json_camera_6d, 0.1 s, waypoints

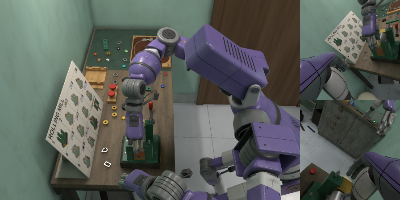R -43 166 1089, 1 67 74, -3 74 -67, 44, tips 15 18 124, 23 76 125, 7 76 125, -10 41 62. L -24 281 855, 1 67 74, 75 49 -45, 96, tips 15 12 123, 21 -106 124, 4 -106 125, -13 -107 122. Base. Camera 1095, -1 -67 -74
{"right": {"position": [-0.043, 0.166, 1.089], "rotation": [1.000, 0.014, -0.028, -0.029, 0.744, -0.667], "gripper": 0.044, "thumb": [0.015, 0.018, 0.124], "index": [0.023, 0.076, 0.125], "middle": [0.007, 0.076, 0.125], "ring": [-0.010, 0.041, 0.062]}, "left": {"position": [-0.024, 0.281, 0.855], "rotation": [0.663, -0.559, 0.497, 0.748, 0.490, -0.448], "gripper": 0.096, "thumb": [0.015, 0.012, 0.123], "index": [0.021, -0.106, 0.124], "middle": [0.004, -0.106, 0.125], "ring": [-0.013, -0.107, 0.122]}, "base": [0.000, 0.000, 0.000]}

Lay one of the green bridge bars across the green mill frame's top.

{"right": {"position": [-0.043, 0.164, 1.087], "rotation": [0.999, 0.026, -0.027, -0.038, 0.744, -0.667], "gripper": 0.043, "thumb": [0.015, 0.018, 0.124], "index": [0.023, 0.076, 0.125], "middle": [0.007, 0.076, 0.125], "ring": [-0.010, 0.040, 0.065]}, "left": {"position": [-0.025, 0.281, 0.855], "rotation": [0.663, -0.559, 0.497, 0.748, 0.490, -0.448], "gripper": 0.096, "thumb": [0.015, 0.012, 0.123], "index": [0.021, -0.106, 0.124], "middle": [0.004, -0.106, 0.125], "ring": [-0.013, -0.107, 0.122]}, "base": [-0.001, -0.001, 0.001]}
